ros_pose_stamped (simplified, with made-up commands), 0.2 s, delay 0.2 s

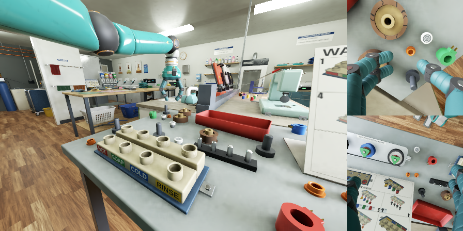R 355 -108 316, 2 1 -100, -52 86 0, 126, tips 0 -75 146, 12 74 147, -12 74 147. L 564 500 108, 1 0 -100, -81 59 -1, 34, tips 0 26 145, 12 -25 147, -12 -25 147. Base. Camera 171 70 184, 66 70 -28, 73 -68 0
right_pose: {position: {x: 0.3548, y: -0.1077, z: 0.3164}, orientation: {x: -0.269, y: 0.963, z: 0.001, w: 0.009}}
right_gripper: {position: 0.1261}
right_thumb: {thumb_x: 0.0000, thumb_y: -0.0749, thumb_z: 0.1456}
right_index: {index_x: 0.0115, index_y: 0.0736, index_z: 0.1467}
right_middle: {middle_x: -0.0115, middle_y: 0.0736, middle_z: 0.1467}
left_pose: {position: {x: 0.5636, y: 0.5000, z: 0.1077}, orientation: {x: -0.452, y: 0.892, z: -0.004, w: 0.004}}
left_gripper: {position: 0.0339}
left_thumb: {thumb_x: 0.0000, thumb_y: 0.0260, thumb_z: 0.1455}
left_index: {index_x: 0.0115, index_y: -0.0251, index_z: 0.1467}
left_middle: {middle_x: -0.0115, middle_y: -0.0251, middle_z: 0.1467}
base: {forward: 0.0000, left: 0.0000, turn_left: 0.000}

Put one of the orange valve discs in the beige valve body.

right_pose: {position: {x: 0.3558, y: -0.1095, z: 0.3157}, orientation: {x: -0.269, y: 0.963, z: 0.002, w: 0.009}}
left_pose: {position: {x: 0.5645, y: 0.4984, z: 0.1077}, orientation: {x: -0.452, y: 0.892, z: -0.003, w: 0.003}}
left_thumb: {thumb_x: 0.0000, thumb_y: 0.0257, thumb_z: 0.1450}
left_index: {index_x: 0.0115, index_y: -0.0248, index_z: 0.1462}
left_middle: {middle_x: -0.0115, middle_y: -0.0248, middle_z: 0.1462}
base: {forward: -0.0031, left: 0.0125, turn_left: 0.016}
